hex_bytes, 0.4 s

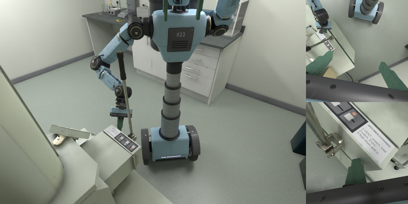R -192 666 593, -12 76 -63, -90 -35 -26, 0. L 104 131 666, 0 100 0, 100 0 9, 110. Camera 1555, -1 62 78, 100 1 0

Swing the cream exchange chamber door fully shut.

80B8458228077DA7EFFFB800800800800800800000
